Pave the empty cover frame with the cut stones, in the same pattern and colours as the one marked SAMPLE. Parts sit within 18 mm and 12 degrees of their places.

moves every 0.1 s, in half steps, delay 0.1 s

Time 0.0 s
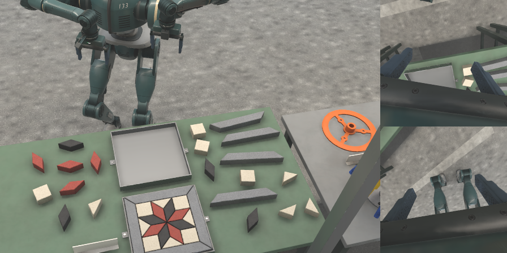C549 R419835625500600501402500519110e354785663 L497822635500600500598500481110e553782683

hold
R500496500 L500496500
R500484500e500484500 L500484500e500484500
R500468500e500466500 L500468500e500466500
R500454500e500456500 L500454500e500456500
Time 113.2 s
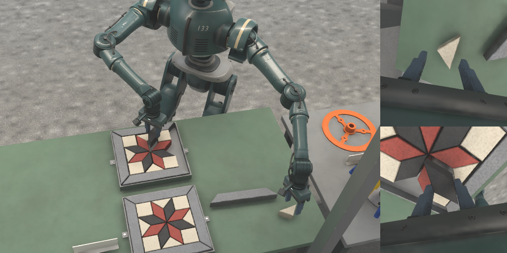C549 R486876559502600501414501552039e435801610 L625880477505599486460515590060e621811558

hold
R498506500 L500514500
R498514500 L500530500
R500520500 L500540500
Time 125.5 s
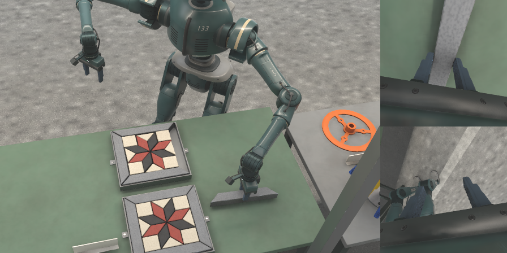C549 R417863628501600501416501555069e405797702 L580887494500600501481499598038e618814557

L488432510500490500500
L479448515500480500500
L469468527500472500500
L459480537500468500500
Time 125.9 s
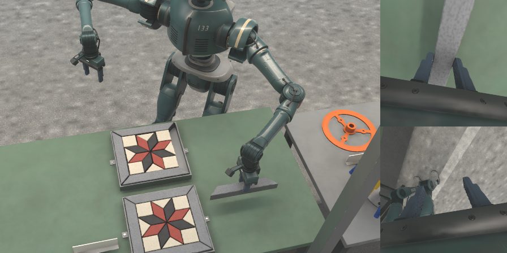C549 R417863628501600501416501555069e405797702 L577875496500600500473500596038e620810557

L450490542500466500500
L446494546500464502500
L444496548500464502500
L444496548500466500500e490500494
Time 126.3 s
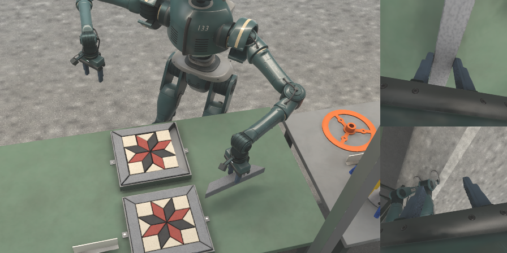C549 R417863628501600501416501555069e405797702 L567873505500600500448500586038e621810558

L444496548500466500500e486500491
L444496548500464500500e484504491
L444498548500464500500e480506489
L444498550500464500500
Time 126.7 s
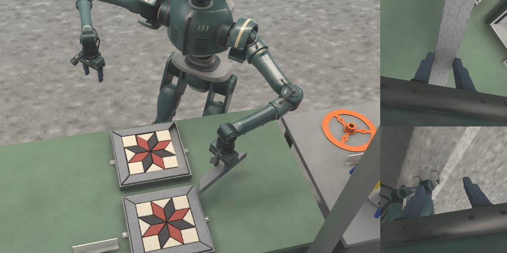C549 R417863628501600501416501555069e405797702 L555873515500600500427500568038e618811556

L446496548500466500500
L446496548500466500500
L446496548500466500500
L444498548502464500500
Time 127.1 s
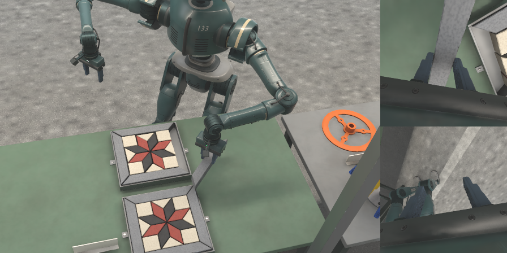C549 R417863628501600501416501555069e405797702 L543874526500600499411501546038e612813554

L444498548502464500500
L444498548500464500500
L446496548500466500500
L446496548500466500500
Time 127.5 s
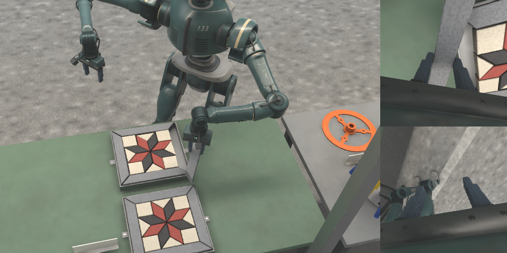C549 R417863628501600501416501555069e405797702 L530875536501600500402501520038e604817551

L448498546500464500500
L452498542500464500500
L461496535500468502500
L469496529500472502500
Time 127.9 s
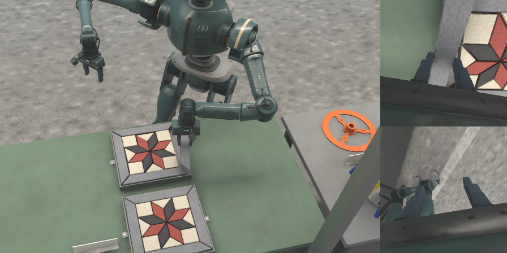C549 R417863628501600501416501555069e405797702 L519875546501600500400501492038e593821549

L479496519500480500500
L488496510500488500500
L496494504500494500500
L500494502500498500500
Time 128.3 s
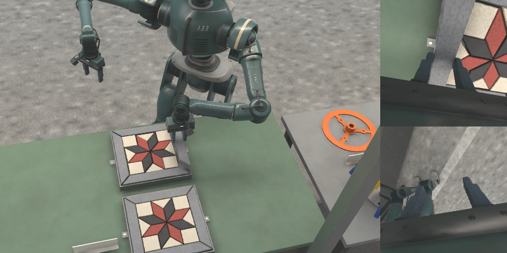C549 R417863628501600501416501555069e405797702 L514876551501600499403501476038e589823549

L500494500
hold
L500496500
L500502502
L500508502
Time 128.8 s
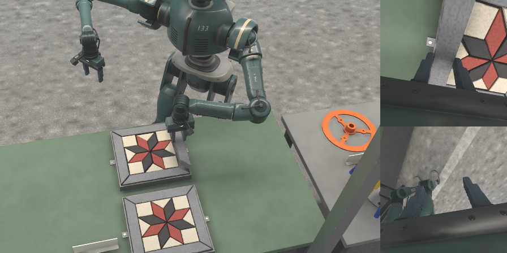C549 R417863628501600501416501555069e405797702 L514876551501600500403501475038e588823549

L500514502
L500518500
L500524500498498500500e498504502
L500526500e498506502
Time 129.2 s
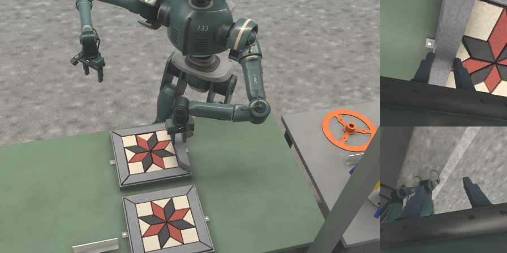C549 R417863628501600501416501555069e405797702 L514880551501600500403501475038e588825550

L500522500500500500500e498506502
L502520502
L500510502
L500504502
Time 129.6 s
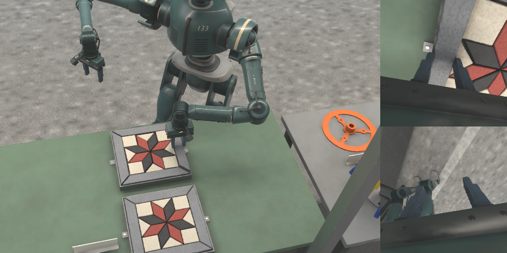C549 R417863628501600501416501555069e405797702 L513886551501600499403500475038e588826550

hold
L502500500500500500510
L502500500500500500506
hold
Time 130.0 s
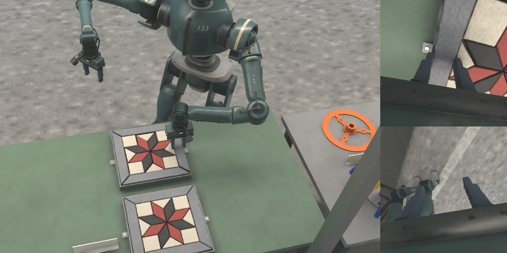C549 R417863628501600501416501555069e405797702 L513887551500600499403500475042e588827551

hold
hold
hold
L500488500
L502474500500500500509
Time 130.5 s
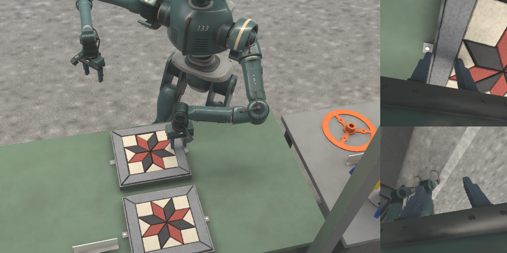C549 R417863628501600501416501555069e405797702 L514887551501600499403500475044e588827551

L512464498
L528462497500500500515
L550462494
L570464493500500500509
